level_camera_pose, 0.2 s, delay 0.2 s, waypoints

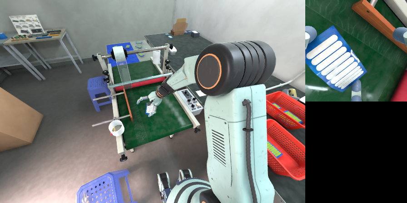R -43 573 433, -56 83 2, -35 -26 90, 117, tips 0 -68 147, 56 32 147, -58 34 147. Base. Head -7 50. Camera 734, 0 77 64, 100 0 0
R489643358444583502465474590117t500500500i500500500m500500500 B500500500 E500500

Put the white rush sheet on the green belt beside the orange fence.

R479648358442581491448472581117i500501500m500499500 E503500
